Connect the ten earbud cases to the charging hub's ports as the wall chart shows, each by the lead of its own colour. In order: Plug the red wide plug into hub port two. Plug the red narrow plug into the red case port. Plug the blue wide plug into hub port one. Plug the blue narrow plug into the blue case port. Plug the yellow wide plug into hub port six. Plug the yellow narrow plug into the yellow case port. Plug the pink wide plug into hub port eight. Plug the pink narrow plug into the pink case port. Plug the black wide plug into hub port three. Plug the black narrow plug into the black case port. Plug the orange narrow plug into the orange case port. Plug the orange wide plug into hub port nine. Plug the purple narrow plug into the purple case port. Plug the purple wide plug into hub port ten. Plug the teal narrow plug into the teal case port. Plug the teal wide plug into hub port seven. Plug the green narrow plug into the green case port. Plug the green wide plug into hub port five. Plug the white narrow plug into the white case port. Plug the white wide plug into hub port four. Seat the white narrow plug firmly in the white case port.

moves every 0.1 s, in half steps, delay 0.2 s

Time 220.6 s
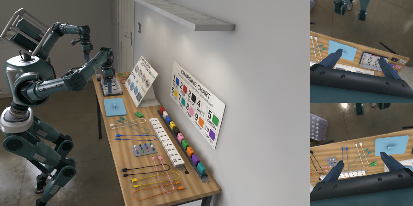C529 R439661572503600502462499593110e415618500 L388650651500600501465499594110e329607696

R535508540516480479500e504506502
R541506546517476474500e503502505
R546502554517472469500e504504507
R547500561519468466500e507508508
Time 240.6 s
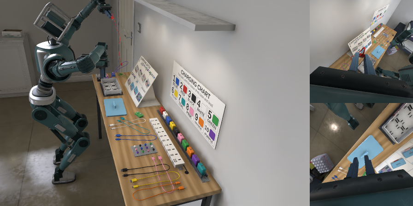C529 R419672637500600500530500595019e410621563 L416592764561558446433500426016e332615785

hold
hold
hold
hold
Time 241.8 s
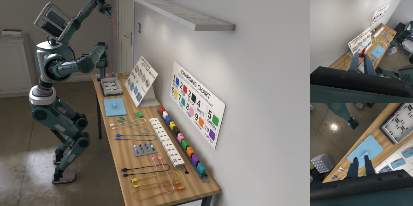C529 R419672637500600500530500595019e410621563 L416592764561558446433500426016e332615785

hold
hold
hold
hold
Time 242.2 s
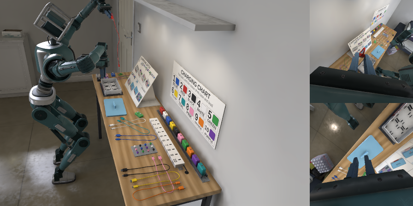C529 R419672637500600500530500595019e410621563 L416592764561558446433500426016e332615785

hold
hold
hold
hold
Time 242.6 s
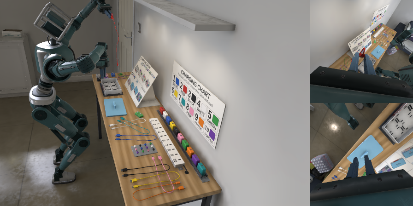C529 R419672637500600500530500595019e410621563 L416592764561558446433500426016e332615785

hold
hold
hold
hold
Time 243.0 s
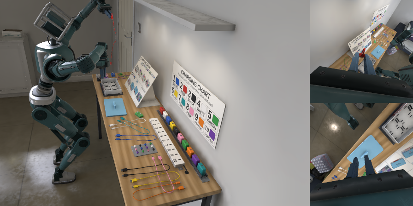C529 R419672637500600500530500595019e410621563 L416592764561558446433500426016e332615785

hold
hold
hold
hold
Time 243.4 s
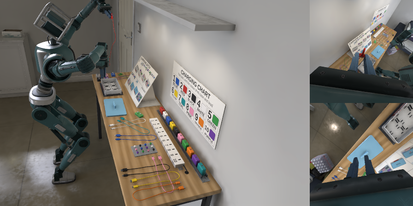C529 R419672637500600500530500595019e410621563 L416592764561558446433500426016e332615785

hold
hold
hold
hold
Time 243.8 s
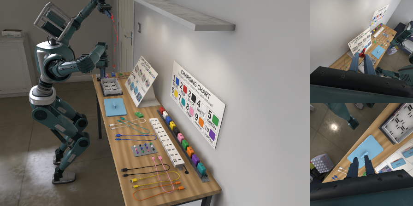C529 R419672637500600500530500595019e410621563 L416592764561558446433500426016e332615785

hold
hold
hold
hold
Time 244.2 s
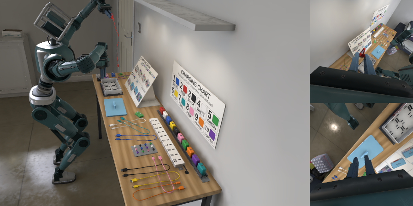C529 R419672637500600500530500595019e410621563 L416592764561558446433500426016e332615785

hold
hold
hold
hold
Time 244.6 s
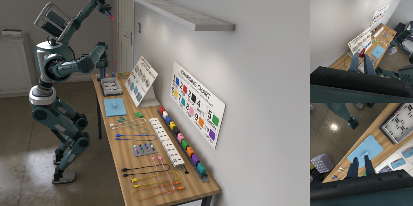C529 R419672637500600500530500595019e410621563 L416592764561558446433500426016e332615785

hold
hold
hold
hold
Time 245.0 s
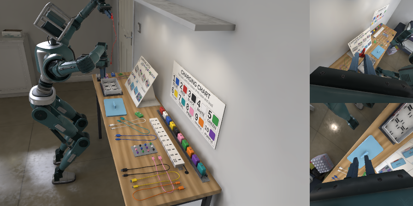C529 R419672637500600500530500595019e410621563 L416592764561558446433500426016e332615785

hold
hold
hold
hold
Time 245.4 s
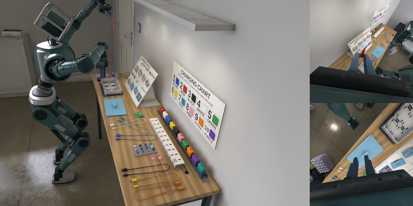C529 R419672637500600500530500595019e410621563 L416592764561558446433500426016e332615785

hold
hold
hold
hold
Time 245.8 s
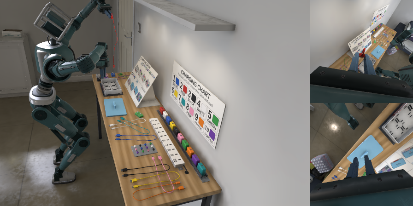C529 R419672637500600500530500595019e410621563 L416592764561558446433500426016e332615785

hold
hold
hold
hold
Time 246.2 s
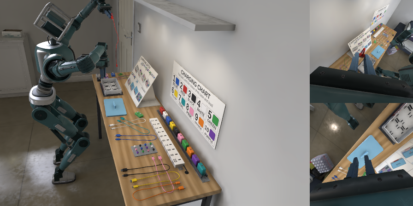C529 R419672637500600500530500595019e410621563 L416592764561558446433500426016e332615785

hold
hold
hold
hold
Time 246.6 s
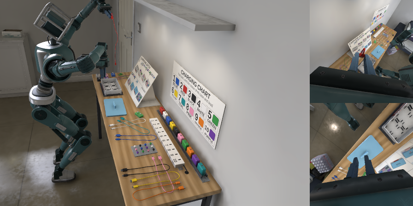C529 R419672637500600500530500595019e410621563 L416592764561558446433500426016e332615785

hold
B502497494
B508491480
B515482462
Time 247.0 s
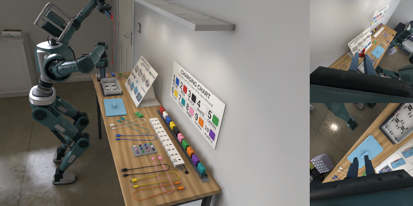C529 R419672637500600500530500595019e410621562 L416592764561558445433500426016e333615784

L506500494 B520474447
B524468437
B525466432
B525467432
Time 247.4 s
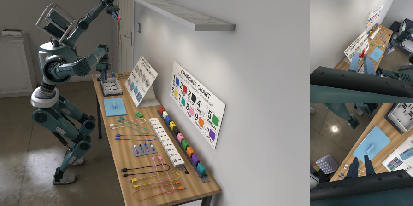C529 R425672617500600500543500590019e406621544 L440592742552558437423500436016e360615775

B522471439
L497500502499500498500 B519476451
B513484467
B506493485
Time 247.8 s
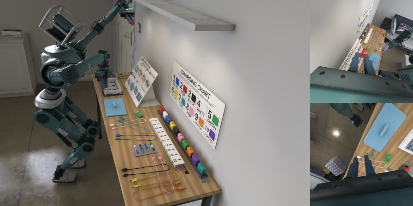C529 R429672590500600500558500581019e397621522 L466592710540558429413500451016e393615757

hold
hold
hold
hold
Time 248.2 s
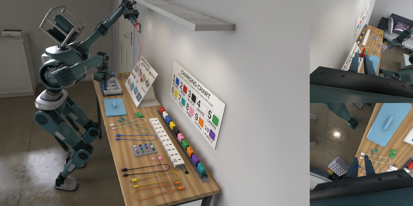C529 R429672586500600500561500580019e395621519 L469592706539557428412500453016e397615754

hold
hold
hold
hold
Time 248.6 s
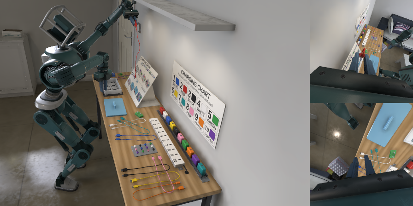C529 R429672586500600500561500580019e396621519 L469592706539557428412500453016e397615754

hold
hold
hold
hold
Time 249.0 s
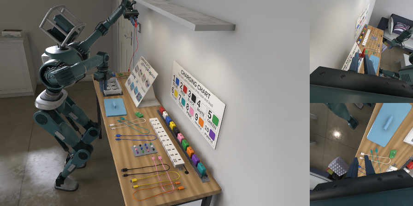C529 R429672586500600500561500580019e396621519 L469592706539557428412500453016e397615754

hold
hold
hold
hold
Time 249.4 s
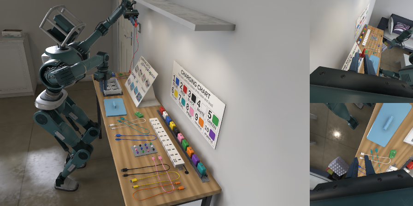C529 R429672586500600500561500580019e396621519 L469592706539557428412500453016e397615754

hold
hold
hold
hold
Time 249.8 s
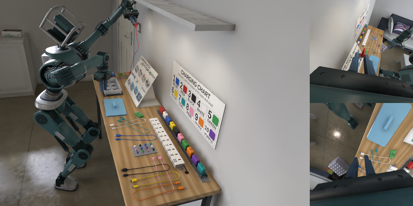C529 R429672586500600500561500580019e396621519 L469592706539557428412500453016e397615754

hold
hold
hold
hold
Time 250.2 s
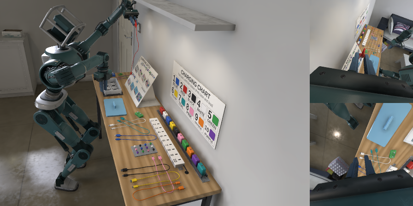C529 R429672586500600500561500580019e396621519 L469592706539557428412500453016e397615754

hold
hold
hold
hold
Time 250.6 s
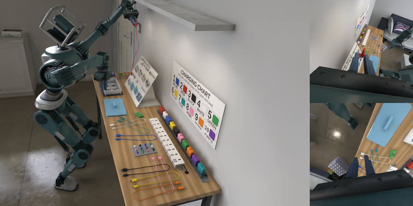C529 R429672586500600500561500580019e396621519 L469592706539557428412500453016e397615754

hold
hold
hold
hold
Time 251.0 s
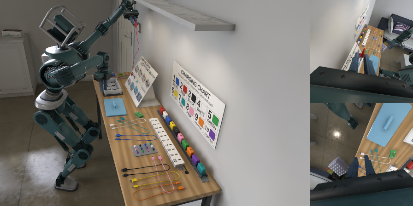C529 R429672586500600500561500580019e396621519 L469592706539557428412500453016e397615754

hold
hold
hold
hold
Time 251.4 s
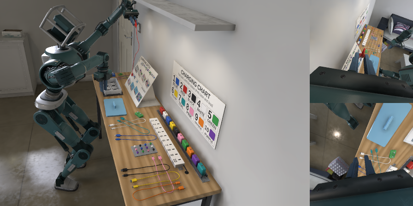C529 R429672586500600500561500580019e396621519 L469592706539557428412500453016e397615754

hold
hold
hold
hold
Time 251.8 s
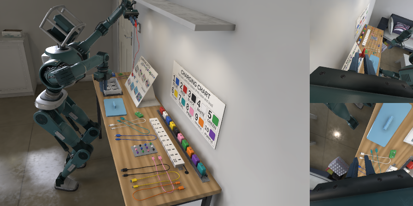C529 R429672586500600500561500580019e396621519 L469592706539557428412500453016e397615754

hold
hold
R499512478500508500500 L499502470
R498524453500518500500 L497502444
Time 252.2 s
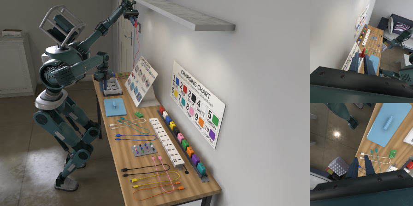C529 R429672586500600500561500580019e396621519 L469592706539557428412500453016e397615754

R495538429500532500500 L496502426
R494544418500544500500 L497502428
R494546413500550500500 L496502430
R492546414500548500500 L496502430
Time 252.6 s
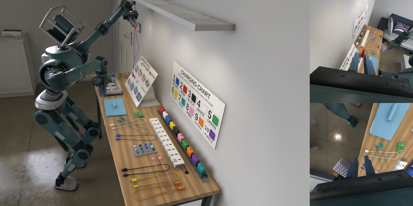C529 R428679573500600500576500565019e386629511 L468592693539558428412501453016e399615753

R495536431499534498500 L497502428
R497524455499518498500 L498504429e509484483
R500512479498508501500 L496504430
R500504493 L495502431
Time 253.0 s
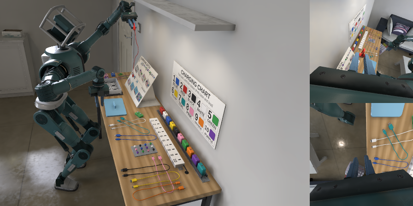C529 R427686559500600501590500544019e374638505 L468593678539558428412501453016e401612750

R500500500500500500500 L496502430
L498504429
L498504429
L498502429
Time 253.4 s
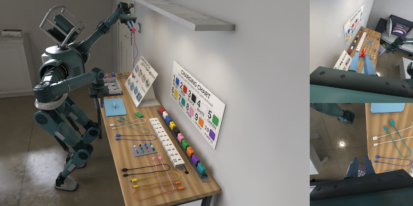C529 R427687558500600500590500543019e374639505 L467594663539558428412501453016e404609745

L496502430
L496504430e511478468
L496504430e510476466
L496502430e513478462
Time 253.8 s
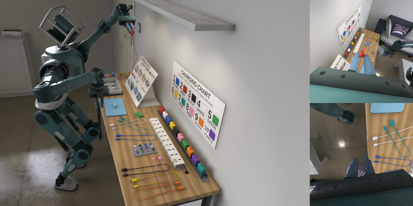C529 R427687558500600500590500543019e374639505 L467595649539558428412501453016e408605738

L496502430e514482460
L496502430e514482457
L496502430e513482455
L496502430e512482453
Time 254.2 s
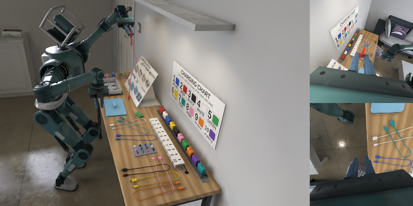C529 R427687558500600500590500543019e374639505 L466595634539558428412501453016e411601730

L496502430498500501500e511482452
L498502429
L498504429
L496504430
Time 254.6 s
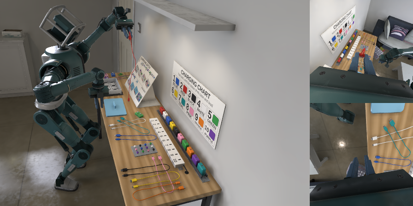C529 R427687558500600500590500543019e374638505 L465596619539557428412500453016e413597719

L496504430
L496502430
L496502430
L496504430
